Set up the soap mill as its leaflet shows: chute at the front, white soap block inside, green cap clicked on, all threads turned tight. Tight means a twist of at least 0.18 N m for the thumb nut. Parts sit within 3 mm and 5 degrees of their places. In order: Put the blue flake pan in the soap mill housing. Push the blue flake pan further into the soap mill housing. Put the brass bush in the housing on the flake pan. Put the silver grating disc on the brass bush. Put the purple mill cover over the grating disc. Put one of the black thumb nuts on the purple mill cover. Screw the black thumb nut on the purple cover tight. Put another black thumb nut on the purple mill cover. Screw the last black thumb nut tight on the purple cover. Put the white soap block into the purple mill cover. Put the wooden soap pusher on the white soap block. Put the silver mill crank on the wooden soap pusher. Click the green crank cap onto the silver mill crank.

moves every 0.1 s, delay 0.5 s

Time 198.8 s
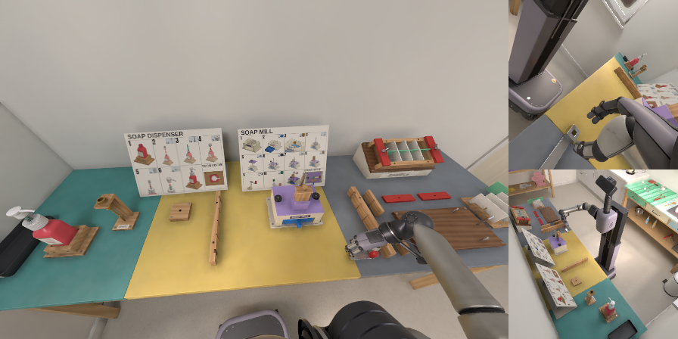C546 R590655302500600500400500494040t512513604i520566606m506566605r491534556e601602234 E488546

hold
hold
Rt500505500i500495500m500496500
Rt500506500i500494500m500495500
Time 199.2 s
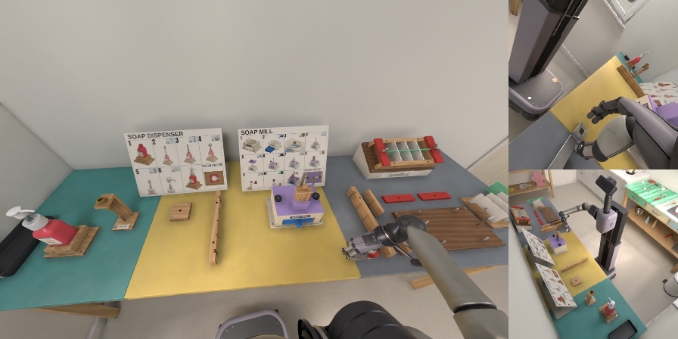C546 R589663301500600499400500494040t512513604i520566606m506566605r491534556e600603236 E488546

Ri500494500m500495500
Rt500505500i500494500m500495500
Rt500504500i500494500m500495500
Rt500504500i500493500m500495500
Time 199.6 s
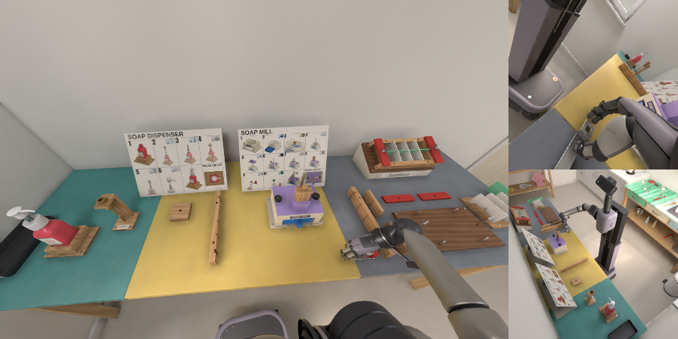C546 R589666301500600500400500494039t512514605i520565606m506565605r491534556e600604236 E488546

Rt500504500i500493500m500495500
Rt500504500i500493500m500495500
Rt500499500i500499499m500495500
Rm500494500
